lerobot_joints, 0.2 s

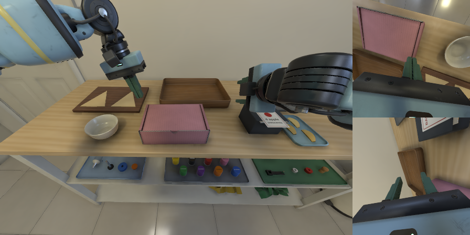R joints 143 51 -93 126 -131 78 -10, 590 -205 173, 85 0 -53, -53 0 -85, 50. L joints 145 30 -93 77 -66 90 51, 593 139 159, 0 -24 -97, -3 97 -24, 1. Torso joints 278. Base. Head 1 41. Camera 237 2 366, 75 2 -66, 2 -100 0
{"right_j1.pos": 142.9, "right_j2.pos": 51.4, "right_j3.pos": -92.8, "right_j4.pos": 126.1, "right_j5.pos": -130.9, "right_j6.pos": 78.5, "right_j7.pos": -10.4, "right_grip.pos": 45, "left_j1.pos": 144.9, "left_j2.pos": 30.2, "left_j3.pos": -92.6, "left_j4.pos": 77.3, "left_j5.pos": -65.6, "left_j6.pos": 90.3, "left_j7.pos": 50.8, "left_grip.pos": 1, "t1.pos": 278.1, "forward.pos": 0.0, "left.pos": 0.0, "turn_left.pos": 0.0, "pan.pos": 1.3, "tilt.pos": 41.3}

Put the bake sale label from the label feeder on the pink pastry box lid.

{"right_j1.pos": 142.9, "right_j2.pos": 51.4, "right_j3.pos": -92.8, "right_j4.pos": 126.1, "right_j5.pos": -131.0, "right_j6.pos": 78.5, "right_j7.pos": -10.4, "right_grip.pos": 43, "left_j1.pos": 144.9, "left_j2.pos": 30.2, "left_j3.pos": -92.6, "left_j4.pos": 77.3, "left_j5.pos": -65.6, "left_j6.pos": 90.3, "left_j7.pos": 50.8, "left_grip.pos": 5, "t1.pos": 278.1, "forward.pos": 0.0, "left.pos": 0.0, "turn_left.pos": 0.0, "pan.pos": 1.3, "tilt.pos": 41.3}
